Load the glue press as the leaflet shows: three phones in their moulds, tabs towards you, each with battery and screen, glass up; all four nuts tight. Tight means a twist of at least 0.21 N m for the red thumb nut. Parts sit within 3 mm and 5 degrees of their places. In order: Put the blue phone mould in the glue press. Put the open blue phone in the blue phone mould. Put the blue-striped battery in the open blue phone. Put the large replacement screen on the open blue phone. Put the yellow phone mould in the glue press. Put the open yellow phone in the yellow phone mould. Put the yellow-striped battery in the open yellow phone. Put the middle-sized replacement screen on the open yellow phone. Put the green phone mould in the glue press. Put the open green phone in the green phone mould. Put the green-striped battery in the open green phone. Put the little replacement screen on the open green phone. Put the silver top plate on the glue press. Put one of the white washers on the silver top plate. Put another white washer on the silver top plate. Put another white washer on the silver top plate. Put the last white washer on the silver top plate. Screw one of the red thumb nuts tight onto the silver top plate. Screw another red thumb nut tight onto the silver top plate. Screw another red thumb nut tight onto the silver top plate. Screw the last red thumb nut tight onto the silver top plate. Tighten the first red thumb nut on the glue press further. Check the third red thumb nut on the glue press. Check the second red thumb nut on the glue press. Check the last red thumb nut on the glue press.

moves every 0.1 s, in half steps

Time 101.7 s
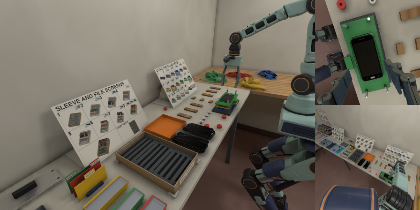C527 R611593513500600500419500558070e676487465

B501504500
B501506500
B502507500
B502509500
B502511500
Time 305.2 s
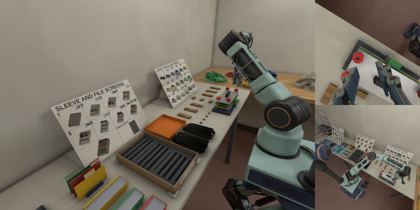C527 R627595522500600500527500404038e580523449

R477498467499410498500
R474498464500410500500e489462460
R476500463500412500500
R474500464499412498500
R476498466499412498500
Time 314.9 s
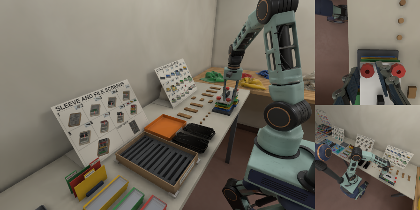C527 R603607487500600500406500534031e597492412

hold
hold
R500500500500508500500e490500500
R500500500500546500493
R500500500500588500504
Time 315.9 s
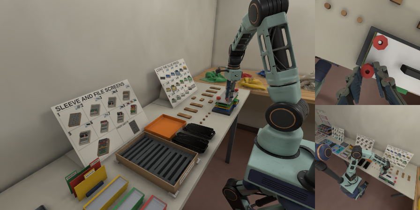C527 R603607487500600500506500600025e590493412

R500500500500608500500
R500500500500608500500
R500500500500610500500e464512503
R500500500498610501500
R500500500498610501500
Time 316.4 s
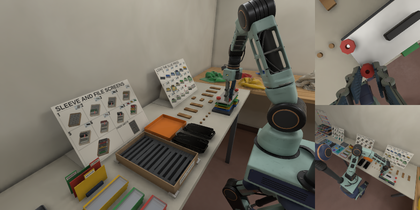C527 R603607487500600500589500546025e581496412

R500500500500610500500e458518505
R500500500500612500500
R500500500500610500500e451526506
R500500500501610502500
R500500500501610502500e448534508
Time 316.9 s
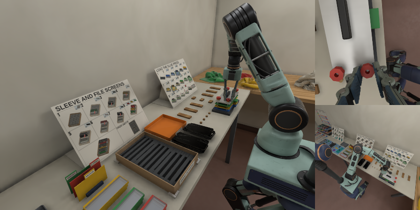C527 R603607487500600500584500445025e569502414

R500500500500610500500
R500502500500610500500
R500502500500606500500
R500502500500586500500e459536512
R500502500500568500490
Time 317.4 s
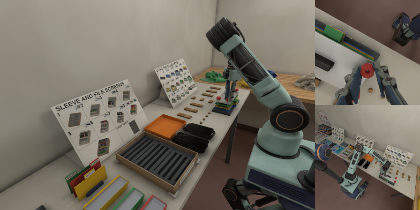C527 R603607487500600500508500400028e556511417

R500502500500560500490
R500502500498554501490
R502502499500532500500
R502502499500510500500
hold
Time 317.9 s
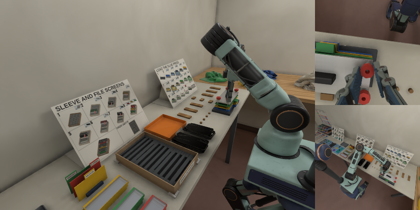C527 R603607487500600500477500403026e553516418

hold
hold
hold
R500502500500500500515
R500502500500500500512
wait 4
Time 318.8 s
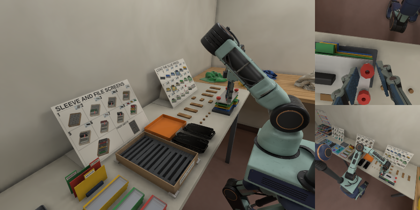C527 R603607487500600500477500403038e553516418

R500478500499498498500
R498456501499492498500e504490489
R483448514500472500500e512484486
R464454526500450500500e517480489
R450480534500440500500e513488500
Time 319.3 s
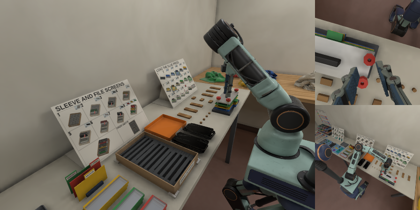C527 R599597490500600500498500400038e555512415

R446508538500442500500e506500511
R461526528500456500500
R484528512501472502500
R497518502501486502500
hold
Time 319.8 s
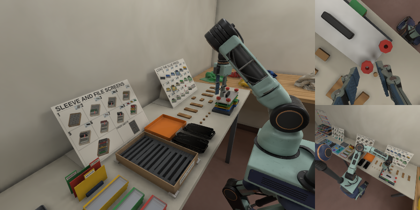C527 R591602496500600500533500406038e556513418

hold
hold
R500506500500488500500
R500514500500474500500
R500518500500466500500
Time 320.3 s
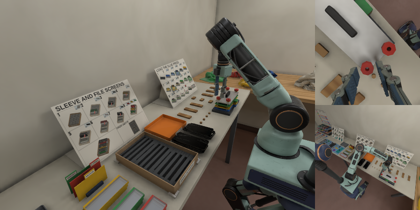C527 R591604496500600500545500411038e557512418

R500518500500464500500
R501516502500470500500
R501512502500478500500
R498506501500488500500
R497502500500496500482
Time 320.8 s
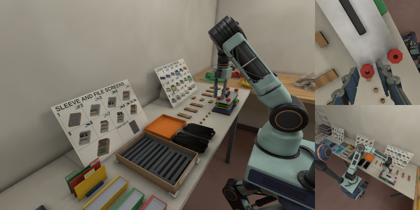C527 R591607496500600500563500422038e559511419

hold
hold
hold
hold
hold
R500500500500506500493
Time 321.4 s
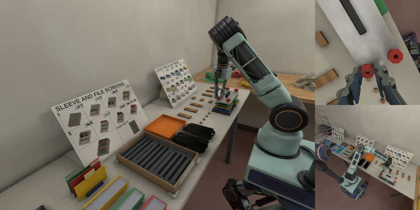C527 R591607496500600500563500422025e559510418

R500500500500528500504e486512501
R500500500500552500500
R500500500500552500500
R500500500500542500500
R501500502500536500500e484516502
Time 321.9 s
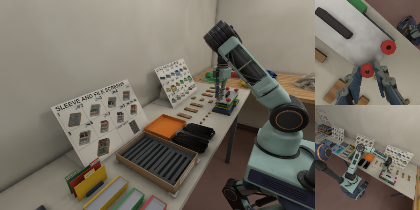C527 R590607496500600500530500404027e555514419

R503500500500532500490
R500500500500520500500
hold
hold
R500500500
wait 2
R500500500500502500515
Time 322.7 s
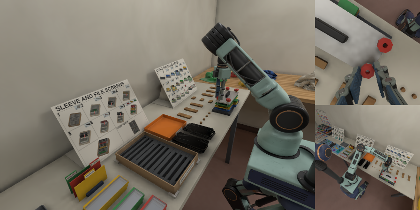C527 R591607496500600500519500402027e554516419

R500500500500502500511
hold
hold
hold
hold
R500480500
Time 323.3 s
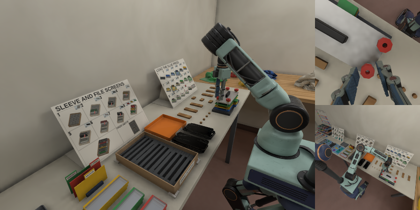C527 R591606496500600500518500402038e554516419

R504460505
R521460530500502500500
R544472559500504500500
R561486584500504500500e538530584
R567496595500504500500e547542598
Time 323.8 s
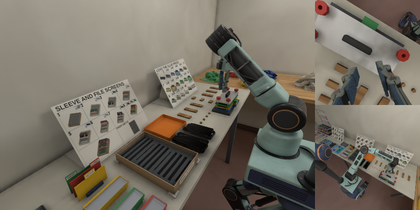C527 R601598510500600499515499401038e560518430

R571502600500504500500e559546598
R572502598501504502500e572546591
R566502591503504500500e576546580
R555504579503504500500e571542564
R536512553e549532543
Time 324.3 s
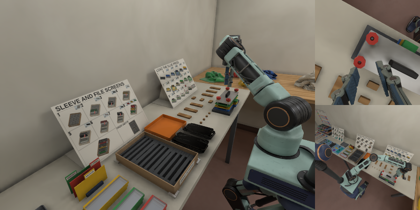C527 R618599534500600498512498401038e580531454

R519520528e522520521
R504514512
R501504504503500500500
hold
hold
